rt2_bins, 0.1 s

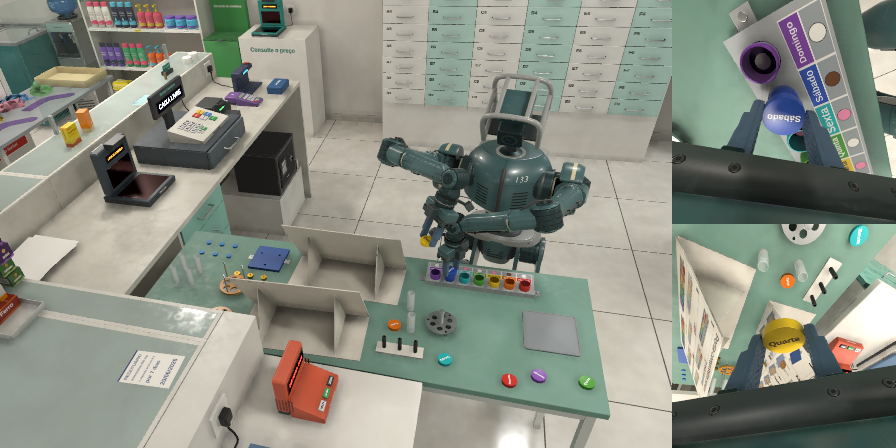R 500 -146 329, 27 -25 -93, 66 75 -1, 43. L 316 -108 62, 0 -1 -100, -88 47 0, 43. Base. Camera 1735 194 1335, -71 -38 -60, -43 90 -6

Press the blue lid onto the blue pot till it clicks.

0 128 128 128 128 128 128 185 128 128 126 128 128 128 185 128 128 128
